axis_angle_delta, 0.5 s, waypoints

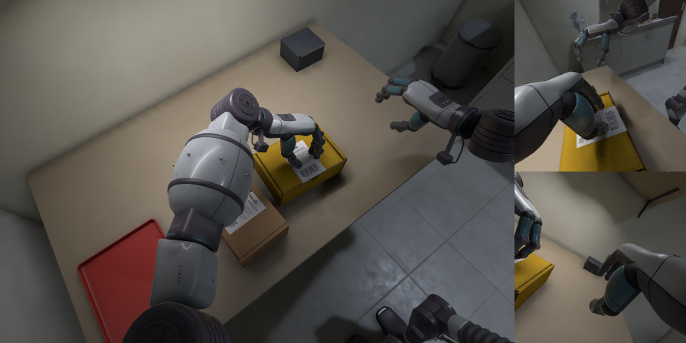R 602 -218 161, 50 -6 -87, 86 -13 50, 60, tips 21 18 153, 30 98 154, 6 99 154. L 654 24 108, -37 -9 -93, 10 99 -13, 32, tips 21 -32 153, 30 -84 155, 6 -85 155. Base. Camera 413 336 776, 38 -24 -89, -61 -79 -4

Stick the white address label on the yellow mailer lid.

right position: 0.0 0.0 0.1; rotation: -0.61 -0.79 -0.02 0.1; gripper: 6.0; thumb: 0.0 0.0 0.0; index: 0.0 -0.1 0.0; middle: 0.0 -0.1 0.0
left position: -3.1 0.5 -0.5; rotation: -0.10 -0.05 -0.99 3.4; gripper: 3.3; thumb: 0.0 0.1 0.0; index: 0.0 0.0 0.0; middle: 0.0 0.0 0.0
base: 0.0 0.0 0.0
